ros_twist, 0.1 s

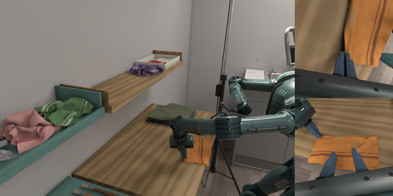R 416 17 906, 71 31 -63, 43 -90 4, 37. L 507 181 825, -12 -29 -95, -97 -16 17, 3. Base. Camera 249 1229 1509, 38 -86 -33, -91 -41 1

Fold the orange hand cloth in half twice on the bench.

right_twist: {linear: {x: -0.040, y: 0.035, z: -0.017}, angular: {x: -0.52, y: -0.41, z: 0.24}}
right_gripper: {position: 0.037}
left_twist: {linear: {x: 0.000, y: 0.000, z: 0.000}, angular: {x: 0.00, y: 0.00, z: 0.00}}
left_gripper: {position: 0.005}
cmd_vel: {linear: {x: 0.000, y: 0.000}, angular: {z: 0.00}}
